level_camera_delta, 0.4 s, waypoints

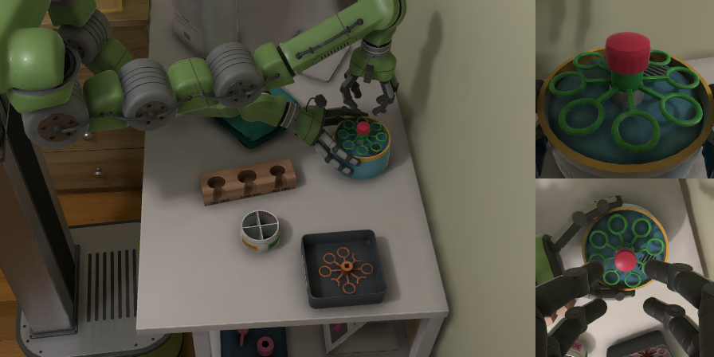R 221 1163 1140, 0 100 0, 95 0 -31, 32, tips 19 -24 147, 18 24 147, -18 24 147, -18 -24 147. L 209 1297 1142, 92 34 -18, -20 0 -98, 126, tips 18 73 147, 18 -70 147, -18 -71 147, -18 73 146. Base. Camera 1350, 0 78 62, 100 -1 0

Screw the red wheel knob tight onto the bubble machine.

R500433500500500500501t500500500i500501500m500500500r500499500 L499502498500475500485t500495501i500509503m500509502r500489503
